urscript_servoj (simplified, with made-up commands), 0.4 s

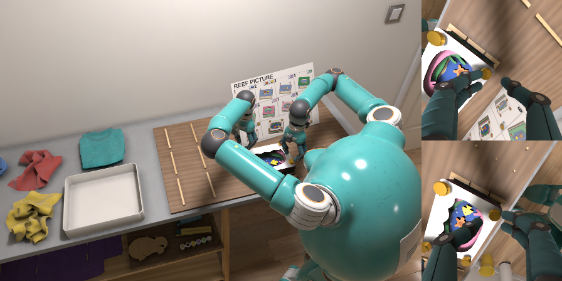R joints 84 51 -61 135 90 -97 -80, 291 -96 132, -2 0 -100, -100 -2 2, 31, tips 0 -24 146, 12 24 146, -12 23 146. L joints 107 34 -85 86 -80 81 78, 476 -8 134, 0 -1 -100, 100 9 0, 31, tips 0 24 146, 12 -23 147, -12 -23 147. Torso joints 469. Base. Camera -181 785 1174, 52 -48 -71, -70 -71 -4
right: servoj([1.4614, 0.8817, -1.0641, 2.3641, 1.5764, -1.6941, -1.3914])
right: rq_move(193)
right: set_thumb([0.000, -0.024, 0.146])
right: set_index([0.012, 0.024, 0.146])
right: set_middle([-0.012, 0.023, 0.146])
left: servoj([1.8658, 0.5848, -1.4796, 1.4925, -1.4049, 1.4069, 1.3691])
left: rq_move(193)
left: set_thumb([0.000, 0.024, 0.146])
left: set_index([0.012, -0.023, 0.147])
left: set_middle([-0.012, -0.023, 0.147])
set_torso([0.469])
set_base([0.000, 0.000, 0.0000])

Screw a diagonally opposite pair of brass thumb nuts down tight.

right: servoj([1.4590, 0.8746, -1.0606, 2.3640, 1.5759, -1.6958, -2.2430])
left: servoj([1.8905, 0.5917, -1.5178, 1.4991, -1.3739, 1.3793, 2.2229])
left: rq_move(194)
left: set_index([0.012, -0.024, 0.147])
left: set_middle([-0.012, -0.024, 0.147])
set_base([0.000, 0.000, 0.0001])
